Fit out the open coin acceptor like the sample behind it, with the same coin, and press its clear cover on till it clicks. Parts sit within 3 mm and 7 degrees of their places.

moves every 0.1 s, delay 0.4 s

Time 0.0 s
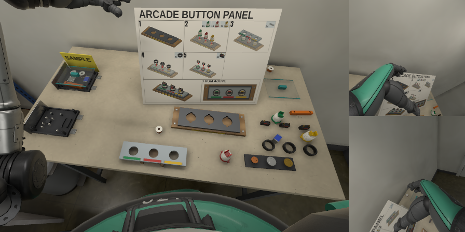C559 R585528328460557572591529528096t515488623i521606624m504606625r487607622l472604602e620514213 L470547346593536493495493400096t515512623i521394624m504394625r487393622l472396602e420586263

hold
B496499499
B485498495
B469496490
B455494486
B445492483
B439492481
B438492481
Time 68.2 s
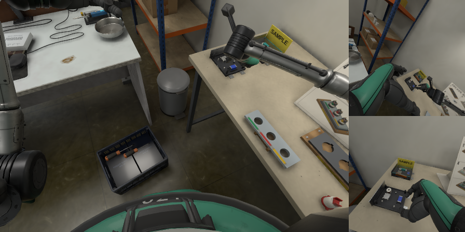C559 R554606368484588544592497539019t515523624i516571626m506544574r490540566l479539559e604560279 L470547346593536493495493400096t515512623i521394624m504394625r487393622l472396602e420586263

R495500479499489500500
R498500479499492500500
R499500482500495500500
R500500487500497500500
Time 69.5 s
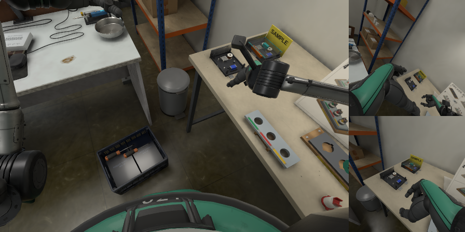C559 R550605345470589535573498569019t515523624i516571626m506544574r490540566l479539559e616550265 L470547346593536493495493400096t515512623i521394624m504394625r487393622l472396602e420586263

B493489454
B491487443
B490485434
B488483426
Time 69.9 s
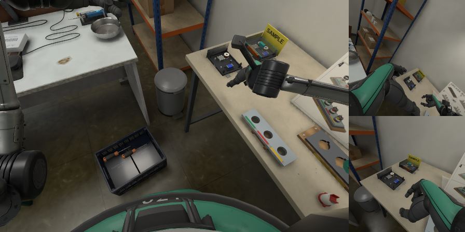C559 R550605345471589534573497569019t515523624i516571626m506544574r490540566l479539559e618550263 L470547346593536493495493400096t515512623i521394624m504394625r487393622l472396602e422586263

B488482421
B487481417
B487481415
B486481415
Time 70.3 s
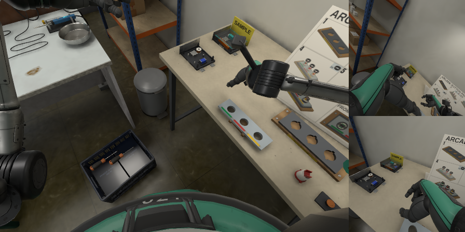C559 R550605345471589534573498569019t515523624i516571626m506544574r490540566l479539559e616550265 L470547346593536493495493400096t515512623i521394624m504394625r487393622l472396602e420586262

B487481417
R499499499500499500500 B488481421
B489483427
B489485435
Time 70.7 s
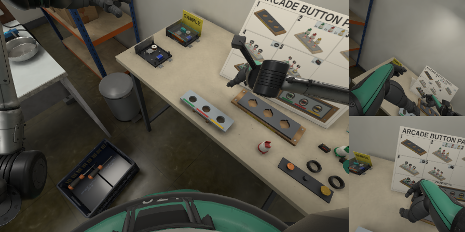C559 R550605345470589534573498569019t515523624i516571626m506544574r490540566l479539559e618550261 L470547346593536493495493400096t515512623i521394624m504394625r487393622l472396602e422586264

B491487444
B493490455
B495493467
B497495479
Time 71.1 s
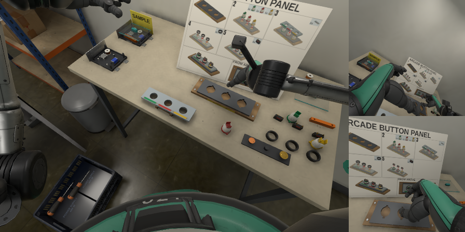C559 R550606345470589534572498569019t515523624i516571626m506544574r490540566l479539559e618550262 L470547346593536493495493400096t515512623i521394624m504394625r487393622l472396602e422586264

hold
hold
hold
hold
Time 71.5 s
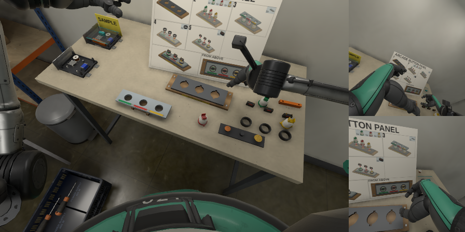C559 R550605345470589534572498569019t515523624i516571626m506544574r490540566l479539559e616550265 L470547346593536493495493400096t515512623i521394624m504394625r487393622l472396602e420586263

hold
hold
hold
hold
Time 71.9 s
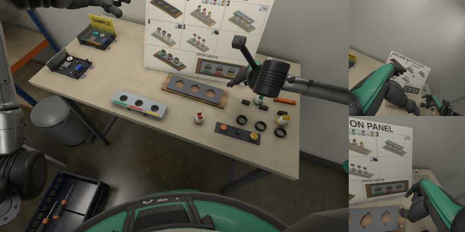C559 R550605345470589534572498569019t515523624i516571626m506544574r490540566l479539559e617550265 L470547346593536493495493400096t515512623i521394624m504394625r487393622l472396602e421586263

R506500502
R513500504
R525500511500501500500
R534500515501502501500
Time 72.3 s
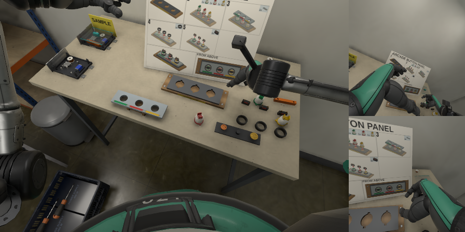C559 R550605345470589534572498569019t515523624i516571626m506544574r490540566l479539559e616550265 L470547346593536493495493400096t515512623i521394624m504394625r487393622l472396602e420586263

R546500509501503501500
R553500498501502501500
R557500491501502501500
R557500492500503501500
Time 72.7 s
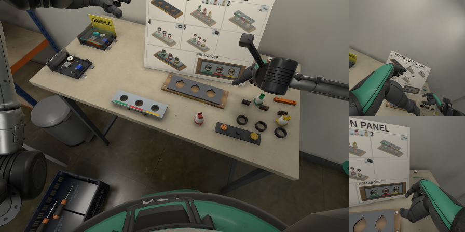C559 R559606349470589535573498568019t515523624i516571626m506544574r490540566l479539559e619546262 L470547346593536493495493400096t515512623i521394624m504394625r487393622l472396602e420586263

R556501499500503500500
R553501510500503500500
R543501526500503500500
R531500542500503500500
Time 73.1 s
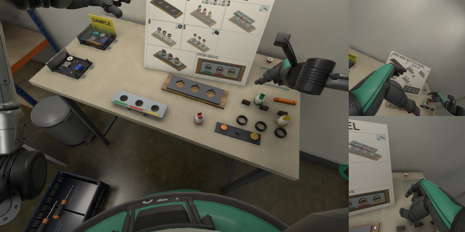C559 R577606347470588537575498566019t515523624i516571626m506544574r490540566l479539559e623535254 L470547346593536493495493400096t515512623i521394624m504394625r487393622l472396602e420586263

R518501553
R510501557500503499500
R506504558500503499500
R507509556499503498500e477538540
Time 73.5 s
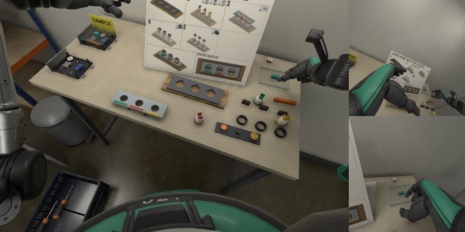C559 R597606354471588538577498563019t515523624i516571626m506544574r490540566l479539559e624527249 L470547346593536493495493400096t515512623i521394624m504394625r487393622l472396602e420586263

R510515549499503498500
R511518542
R511521530500502499500
R510519521
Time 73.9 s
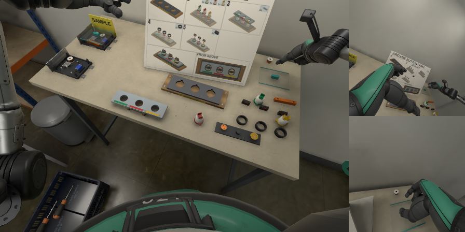C559 R603608378472588538580499560019t515523624i516571626m506544574r490540566l479539559e618546264 L470547346593536493495493400096t515512623i521394624m504394625r487393622l472396602e420586263

R508514512500501499500
R505510507
R502505503
hold
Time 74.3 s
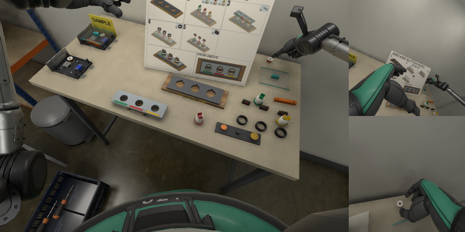C559 R608616391474589538581499559019t515523624i516571626m506544574r490540566l479539559e609554275 L470547346593536493495493400096t515512623i521394624m504394625r487393622l472396602e420586263

hold
hold
R497502501
R495506502
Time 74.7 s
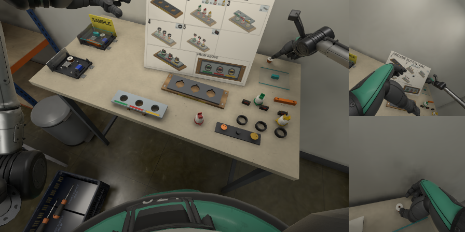C559 R609618393475589538581499558019t515523624i516571626m506544574r490540566l479539559e607556277 L470547346593536493495493400096t515512623i521394624m504394625r487393622l472396602e420586263

R492511503
R492514503500501499500
R494514502
R497512501
R500509501
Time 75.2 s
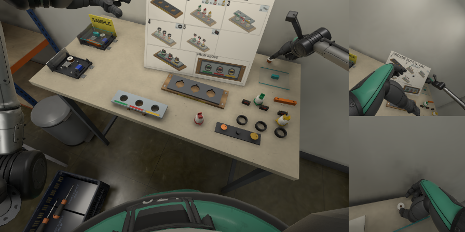C559 R608620394475589538581499558019t515523624i516571626m506544574r490540566l479539559e606557278 L470547346593536493495493400096t515512623i521394624m504394625r487393622l472396602e420586263

R499505501
R500502500
hold
Rt500506500i500495500
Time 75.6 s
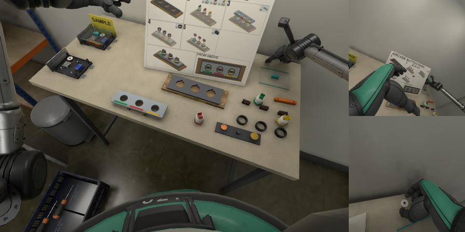C559 R606625394476589538582498558019t515523624i516571626m506544574r490540566l479539559e603559280 L470547346593536493495493400096t515512623i521394624m504394625r487393622l472396602e420586263

hold
Ri500495500
hold
Rt500503499i500497499m500500498r500500499l500500499
Ri500497499r500501498l500500498
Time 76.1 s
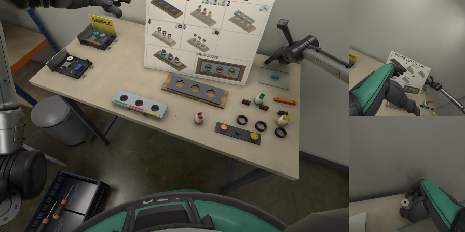C559 R606626395476589538582498558016t515525625i516568626m506544574r490540566l479539559e602560280 L470547346593536493495493400096t515512623i521394624m504394625r487393622l472396602e420586263

Rm500500497
Rt499502500r500501498
R500498500l500500499
R500494500
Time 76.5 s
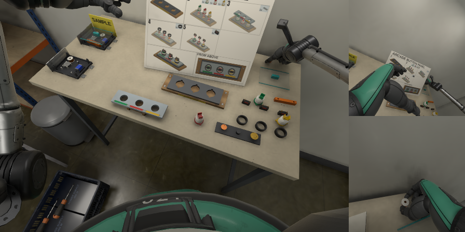C559 R606626395476589538582498558009t516530624i516564625m506544573r490540565l479539558e602560280 L470547346593536493495493400096t515512623i521394624m504394625r487393622l472396602e420586263

R500489499m500500499
R501484498
R501481495t501502500i500498500
R501481491
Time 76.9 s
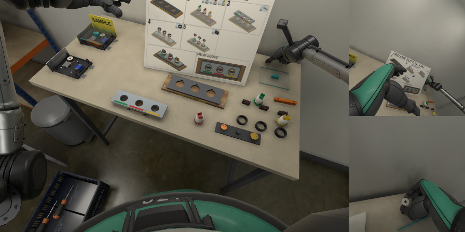C559 R606626394476589538582498558008t515530624i516563625m506544571r490541563l479539557e602560280 L470547346593536493495493400096t515512623i521394624m504394625r487393622l472396602e420586263

R501485490
R501492494t500503499i500497499
hold
hold
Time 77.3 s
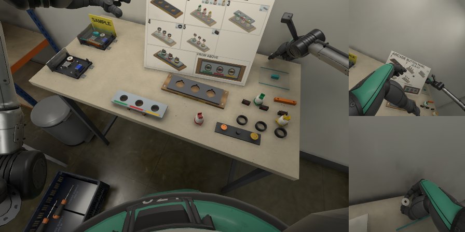C559 R606619393476589538582498557008t515530624i516563625m506544570r490541563l478539557e606557277 L470547346593536493495493400096t515512623i521394624m504394625r487393622l472396602e420586263

hold
R496495497
R493490491
R488483482501499501500
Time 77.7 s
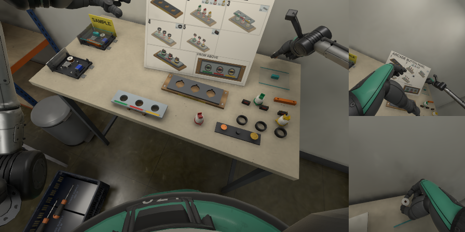C559 R606617391476589538582498558007t515531624i516563625m506544570r490541563l478539557e608556276 L470547346593536493495493400096t515512623i521394624m504394625r487393622l472396602e420586263

R485479472501498501500
R484478460501497502500
R486482451
R492487445500497502500
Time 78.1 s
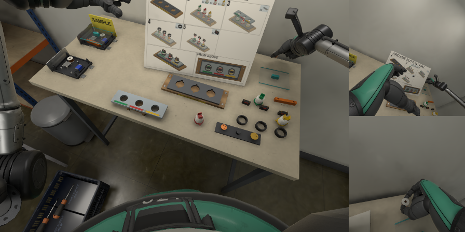C559 R604614388476589538582498558007t515531624i515563625m506544570r490541563l478539557e611554273 L470547346593536493495493400096t515512623i521394624m504394625r487393622l472396602e420586263

R495492443
R496497442500497501500
R491500445499497501500
R477500460499497501500
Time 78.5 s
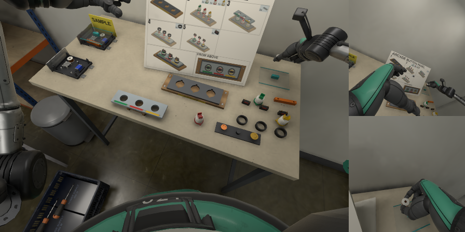C559 R598606371473588539580497560007t515531624i515563625m506544570r490541563l478539557e620542260 L470547346593536493495493400096t515512623i521394624m504394625r487393622l472396602e420586263

R461500478499497501500
R450500495499497501500
R446500505499497500500
R444499508500497500500
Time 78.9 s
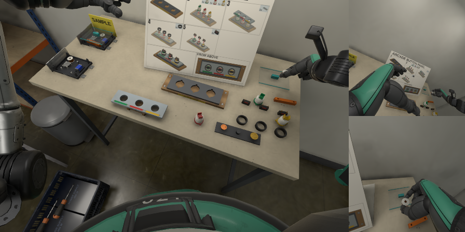C559 R596605352472588539578497563007t515531624i515563625m506544570r490541563l478539557e624528250 L470547346593536493495493400096t515512623i521394624m504394625r487393622l472396602e420586263

R445499505500497500500e487538526
R449499501499497500500e486531525
R455498497499497499500
R466500490
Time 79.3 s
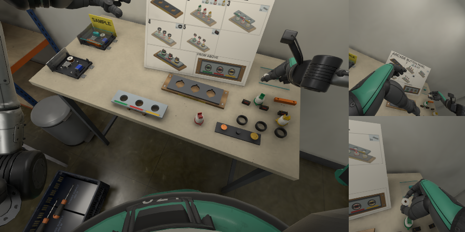C559 R573605350470588537575498566007t515531624i515563625m506544570r490541563l478539557e622538255 L470547346593536493495493400096t515512623i521394624m504394625r487393622l472396602e420586263

R477500484
R486500484
R491499488500499500500
hold
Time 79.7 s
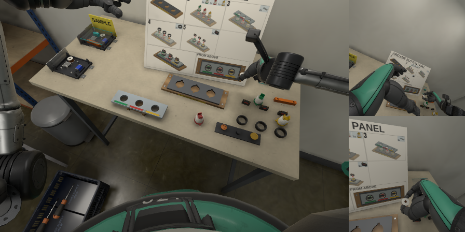C559 R557605350470589534573498568007t515531624i515563625m506544570r490541563l478539557e619547262 L470547346593536493495493400096t515512623i521394624m504394625r487393622l472396602e420586263

hold
R500500500
hold
hold
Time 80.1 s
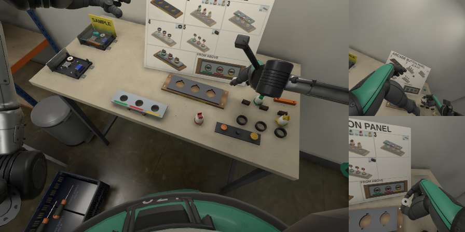C559 R551605344470589534572498569007t515531624i515563625m506544570r490541563l478539557e617550264 L470547346593536493495493400096t515512623i521394624m504394625r487393622l472396602e420586263

B500501503
B502503511
B504506523
B505510536
B506514548
B508517559
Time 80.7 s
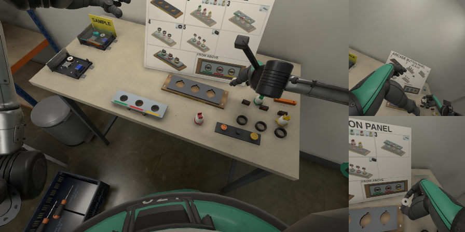C559 R551605344469589534572498569007t515531624i515563625m506544570r490541563l478539557e616550264 L470547346593536493495493400096t515512623i521394624m504394625r487393622l472396602e420586262

B510519569
B510521576
B511523581
B511524583
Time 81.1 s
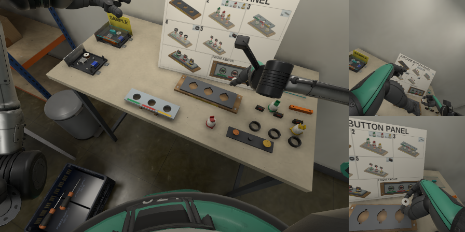C559 R551605344469589534572498569007t515531624i515563625m506544570r490541563l478539557e615549266 L470547346593536493495493400096t515512623i521394624m504394625r487393622l472396602e418586261

B511524584
B511524583
B511522579
B510520573
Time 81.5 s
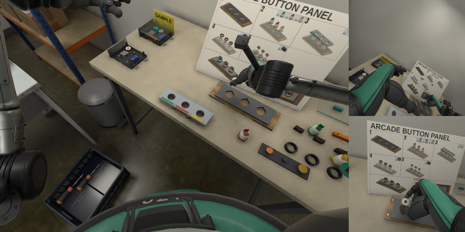C559 R551605344469589534572498569007t515531624i515563625m506544570r490541563l478539557e617549263 L470547346593536493495493400096t515512623i521394624m504394625r487393622l472396602e420586262

B509518565
B508516555
B506513544
B504509532
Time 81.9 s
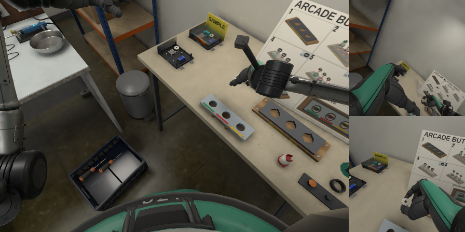C559 R551605344470589534572498569007t515531624i515563625m506544570r490541563l478539557e617550263 L470547346593536493495493400096t515512623i521394624m504394625r487393622l472396602e421586263

B503505519
hold
hold
hold
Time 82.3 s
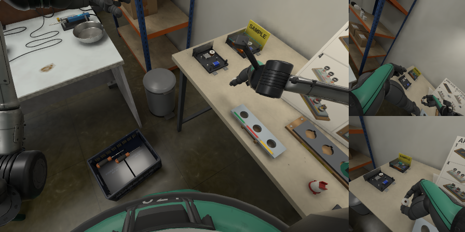C559 R551605344470589534572498569007t515531624i515563625m506544570r490541563l478539557e617550264 L470547346593536493495493400096t515512623i521394624m504394625r487393622l472396602e420586262

hold
hold
hold
hold
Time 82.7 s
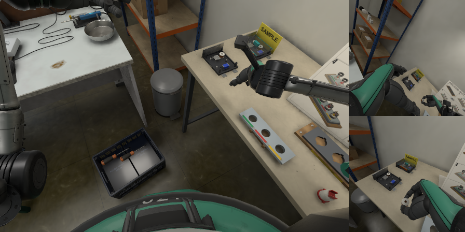C559 R551605344470589534572498569007t515531624i515563625m506544570r490541563l478539557e617550263 L470547346593536493495493400096t515512623i521394624m504394625r487393622l472396602e420586263

hold
R501500506
R501500514500502500500
R502500527500504500500
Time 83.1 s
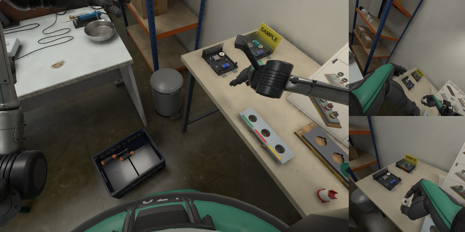C559 R551605344469589534572498569007t515531624i515563625m506544570r490541563l478539557e617550263 L470547346593536493495493400096t515512623i521394624m504394625r487393622l472396602e421586263

R505500538501506500500
R507500549501508500500
R507501555501509500500
R507502557500509500500e471516531
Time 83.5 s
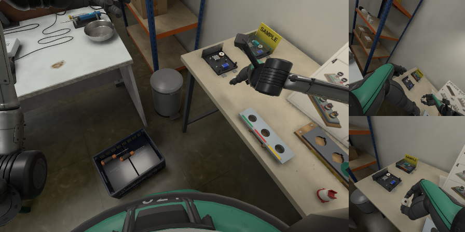C559 R551605347470589534573498568007t515531624i515563625m506544570r490541563l478539557e616551265 L470547346593536493495493400096t515512623i521394624m504394625r487393622l472396602e420586263

R507505556500509499500e469513531
R507508552500508499500e468511529
R505511546500508499500e467510526
R505514536500507499500e471507521
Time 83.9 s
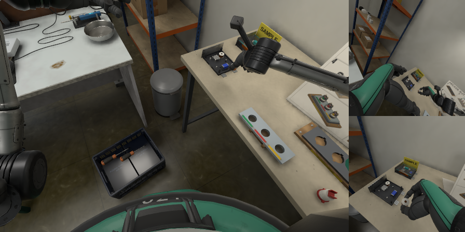C559 R554606368473589538580499560007t515531624i515563625m506544570r490541563l478539557e606559276 L470547346593536493495493400096t515512623i521394624m504394625r487393622l472396602e420586263

R503516525500505499500
R502515514501503499500
R501511506501502499500
R501506502
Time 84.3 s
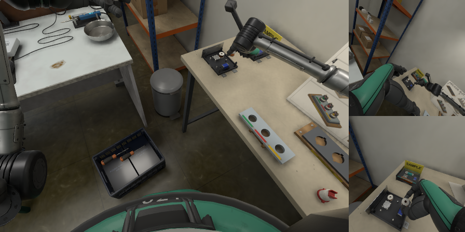C559 R557610387478589539586499550007t515531624i515563625m506544570r490541563l478539557e593563287 L470547346593536493495493400096t515512623i521394624m504394625r487393622l472396602e420586263

R500502500
hold
hold
hold
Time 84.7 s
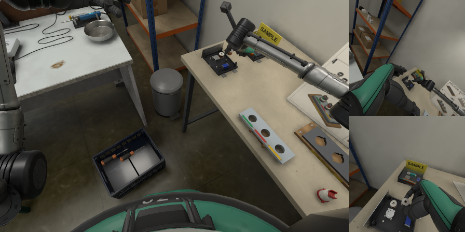C559 R558615393480590540588498547007t515531624i515563625m506544570r490541563l478539557e589565289 L470547346593536493495493400096t515512623i521394624m504394625r487393622l472396602e420586263

R500503500
R499506500500500501500
R498510499
R498511499
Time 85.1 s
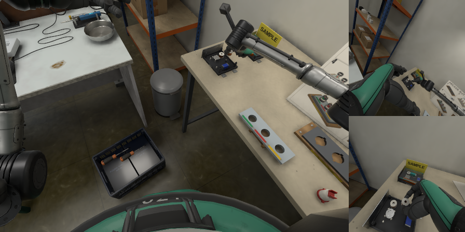C559 R558615393481589540588498547007t515531624i515563625m506544570r490541563l478539557e589565289 L470547346593536493495493400096t515512623i521394624m504394625r487393622l472396602e420586263

R499509499501500500500
R500505500
hold
hold
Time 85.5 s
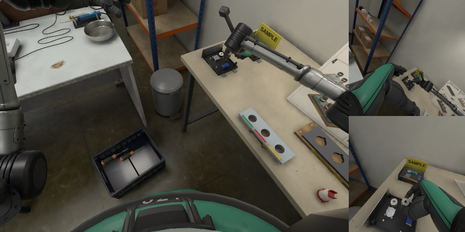C559 R557618393480589540588499547007t515531624i515563625m506544570r490541563l478539557e588566289 L470547346593536493495493400096t515512623i521394624m504394625r487393622l472396602e420586263

hold
R500500500
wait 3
R500504500500500501500
R501508500
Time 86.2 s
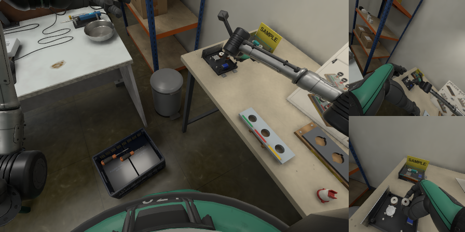C559 R557621393480589541588498547007t515531624i515563625m506544570r490541563l478539557e588567288 L470547346593536493495493400096t515512623i521394624m504394625r487393622l472396602e420586263

R501509500
R500507500
R499506500
R500506500
R500504500
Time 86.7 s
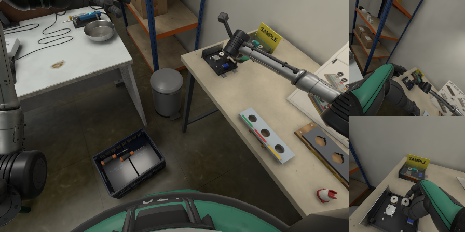C559 R557623393479589541588499547007t515531624i515563625m506544570r490541563l478539557e587568288 L470547346593536493495493400096t515512623i521394624m504394625r487393622l472396602e420586263

hold
hold
Rt501501500i500499500
Rt500499500i500499500
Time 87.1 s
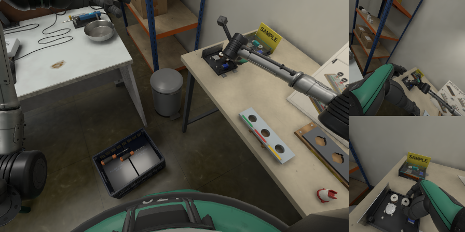C559 R557625393479589541588499547007t515531624i515563625m506544570r490541563l478539557e586568288 L470547346593536493495493400096t515512623i521394624m504394625r487393622l472396602e420586263

Ri500501500
Rt500498500i500502500
Rt500498500i500503500
hold
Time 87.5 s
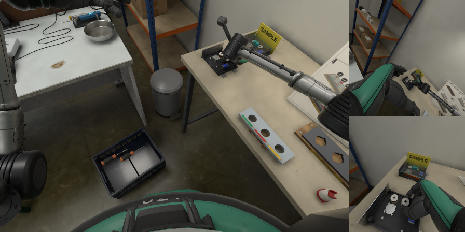C559 R557625393480589541588499547008t516530624i515563625m506544570r490541563l478539557e586568288 L470547346593536493495493400096t515512623i521394624m504394625r487393622l472396602e420586263

hold
Ri500502500
R500499500
R500496500
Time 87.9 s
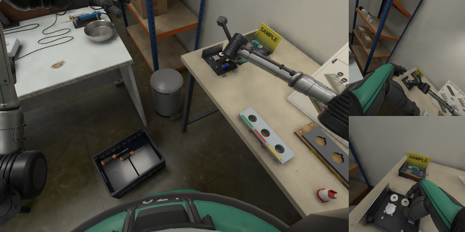C559 R557625393479589541588499547012t515528624i516565625m506544570r490541563l478539557e586568288 L470547346593536493495493400096t515512623i521394624m504394625r487393622l472396602e420586263

R501490499501500500500i499502500
R501483498t500499500m500500501r500500501l500500501
R503479494m500500502r500500502l500500502
R506477490t500498500e517490495
R507480487m500500502r500500502
R506485489m500500502r500499501l501500501
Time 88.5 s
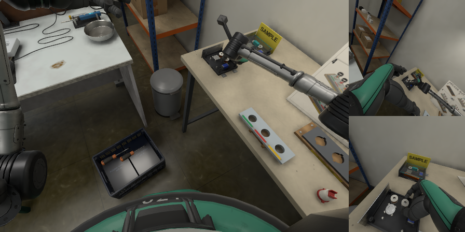C559 R557624393479589541588499547013t515528624i516567625m506544570r490541563l478539557e587568288 L470547346593536493495493400096t515512623i521394624m504394625r487393622l472396602e420586263

R504492492r500499501
R502496497m500500502
hold
hold
